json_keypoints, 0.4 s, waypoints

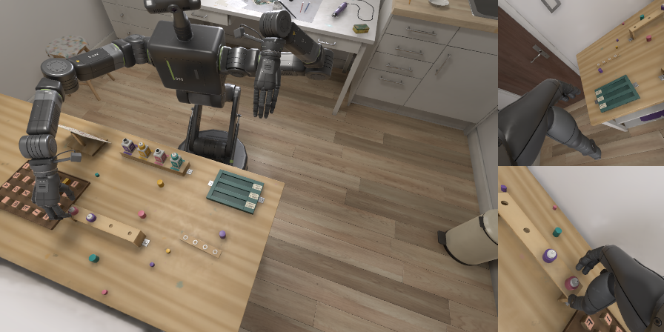R 732 -235 105, 0 -1 -100, 98 18 -1, 46, tips 15 17 124, 24 77 126, 6 78 125, -10 41 66, -21 39 60. L 349 352 335, 0 0 -100, -100 0 0, 96, tips 15 12 123, 21 -106 124, 4 -106 125, -13 -107 122, -28 -104 102. Base. Camera 973 409 901, -54 -7 -84, -17 98 2
{"right": {"points": [732.1, -233.8, 224.8, 699.2, -240.5, 105.0, 764.0, -228.8, 104.7], "thumb": [14.7, 16.5, 124.4], "index": [24.1, 77.1, 125.6], "middle": [6.5, 77.6, 125.4], "ring": [-9.7, 40.6, 66.4], "little": [-21.4, 38.9, 59.6]}, "left": {"points": [349.4, 351.9, 455.3, 291.5, 351.8, 335.2, 407.5, 351.8, 335.3], "thumb": [15.1, 12.0, 123.1], "index": [21.1, -105.7, 124.2], "middle": [4.0, -106.2, 125.3], "ring": [-12.5, -106.9, 121.5], "little": [-28.1, -104.4, 102.2]}, "base": [0.0, 0.0, 0.000]}

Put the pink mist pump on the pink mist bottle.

{"right": {"points": [733.5, -235.2, 217.7, 703.0, -240.7, 97.8, 763.4, -229.7, 97.6], "thumb": [14.7, 20.5, 124.4], "index": [24.1, 74.1, 125.6], "middle": [6.5, 74.6, 125.4], "ring": [-9.7, 40.6, 66.5], "little": [-21.2, 38.8, 59.6]}, "left": {"points": [348.9, 352.3, 455.3, 291.0, 351.9, 335.3, 407.0, 351.9, 335.4]}, "base": [0.0, 0.2, 0.000]}
